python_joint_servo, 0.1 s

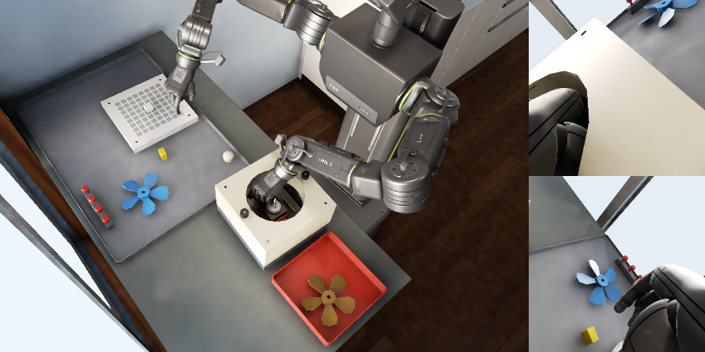R joints 117 74 -106 116 83 -63 30, 502 -290 206, 0 0 -100, 97 26 0, 32, tips 13 9 104, 12 69 105, 6 37 62, -8 34 55, -17 33 50. L joints 105 23 -119 119 49 -61 108, 474 5 60, -1 -10 -99, -99 11 0, 13, tips 13 -22 104, 13 -57 105, 5 -37 58, -8 -34 52, -18 -33 47. Torso joints 624. Base. Camera 920 417 1138, -39 -36 -85, -73 68 5
right.servo_j([2.049, 1.286, -1.853, 2.022, 1.455, -1.101, 0.528])
right.gripper.move(0.032)
right.move_thumb(0.013, 0.009, 0.104)
right.move_index(0.012, 0.069, 0.105)
right.move_middle(0.006, 0.037, 0.062)
right.move_ring(-0.008, 0.034, 0.055)
right.move_little(-0.017, 0.033, 0.050)
left.servo_j([1.835, 0.405, -2.084, 2.071, 0.857, -1.071, 1.880])
left.gripper.move(0.013)
left.move_thumb(0.013, -0.022, 0.104)
left.move_index(0.013, -0.057, 0.105)
left.move_middle(0.005, -0.037, 0.058)
left.move_ring(-0.008, -0.034, 0.052)
left.move_little(-0.018, -0.033, 0.047)
torso.move(0.624)
base.move(0.000, 0.000, 0.000)

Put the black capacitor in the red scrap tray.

right.servo_j([2.050, 1.287, -1.853, 2.023, 1.454, -1.102, 0.528])
right.move_thumb(0.012, 0.009, 0.104)
right.move_ring(-0.008, 0.034, 0.056)
left.servo_j([1.881, 0.419, -2.058, 2.086, 0.921, -1.078, 1.846])
left.gripper.move(0.000)
left.move_thumb(0.014, -0.034, 0.101)
left.move_index(0.015, -0.044, 0.101)
left.move_middle(0.005, -0.037, 0.056)
left.move_ring(-0.008, -0.034, 0.051)
left.move_little(-0.017, -0.034, 0.045)
